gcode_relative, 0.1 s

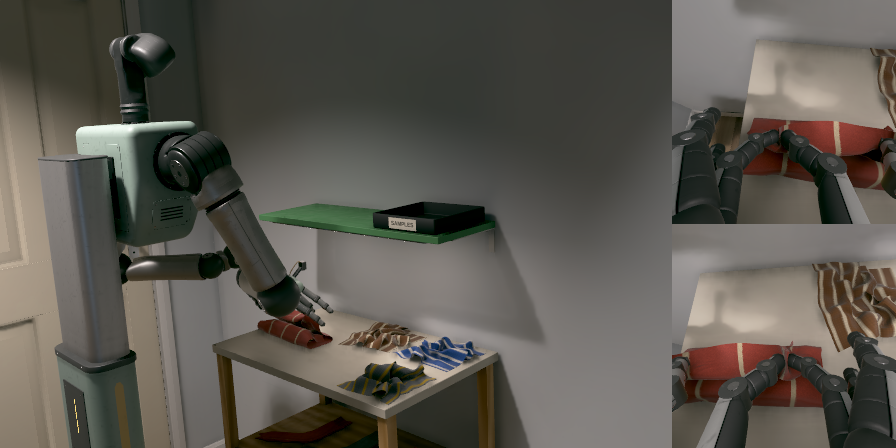R 518 -16 88, 63 1 -78, 3 -100 1, 0, tips 0 -7 146, 23 78 145, 0 9 148, -23 78 145. L 519 116 86, 62 0 -79, 1 -100 1, 0, tips 0 5 146, 23 -78 145, 0 -13 147, -23 -78 145. Base. Camera -725 -1553 701, 66 73 -18, 74 -67 -6

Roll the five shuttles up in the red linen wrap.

T1 G91 G1 X-8.5 Y-1.1 Z-0.2
T2 G91 G1 X-8.0 Y-0.1 Z0.0 A0.0 B-0.8 C0.0 S0.0
